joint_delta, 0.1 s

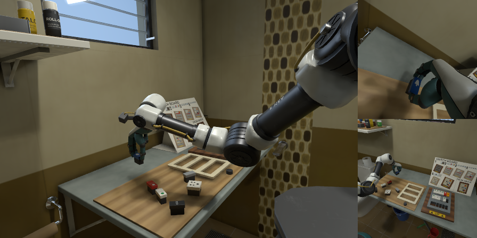R joints 28 38 81 14 -78 35, 527 -550 114, 0 0 -100, 75 -67 0, 39, tips 15 20 124, 24 74 125, 7 74 125, -10 43 56, -22 41 51. Torso joints 365. Base. Camera 241 188 393, 16 -97 -18, -99 -16 -4

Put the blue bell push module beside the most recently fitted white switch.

R499549476646566334485t503525493i499487497m499487496r500499500l500500500 B500500500
